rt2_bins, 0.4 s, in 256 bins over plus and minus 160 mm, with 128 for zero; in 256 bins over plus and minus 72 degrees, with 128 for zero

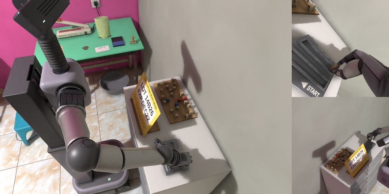R 478 -390 55, 1 1 -100, 100 1 1, 5, tips 13 27 104, 13 50 105, 5 38 53, -9 36 47. Base. Camera 264 -672 899, 14 63 -76, 97 -23 -2

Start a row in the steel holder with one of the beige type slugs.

0 128 127 122 128 128 128 255 128 128 128 128 128 128 128 128 128 128 128 128 128 128 128
